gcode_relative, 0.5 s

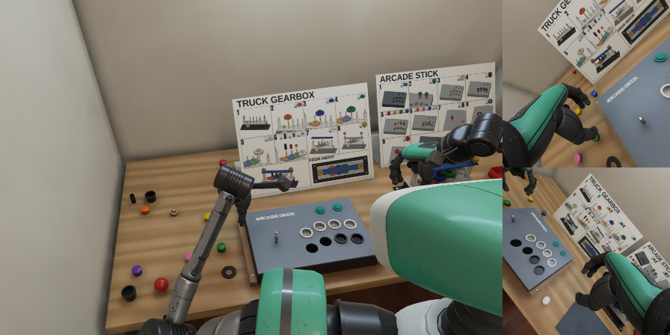R 499 -57 205, 0 0 -100, 79 61 0, 40, tips 15 19 124, 24 74 125, 6 74 125, -10 40 66, -22 39 59. L 456 330 121, 1 3 -100, -98 -18 -2, 47, tips 15 -16 124, 24 -77 125, 6 -78 125, -10 -40 66, -21 -39 60. Base. Camera -183 212 789, 77 11 -63, 12 -99 -2

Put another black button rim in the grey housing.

T1 G91 G1 X0.0 Y0.0 Z0.0 A0.0 B0.0 C0.0 S40.0
T2 G91 G1 X-48.4 Y108.7 Z0.0 A1.0 B0.7 C8.2 S46.5
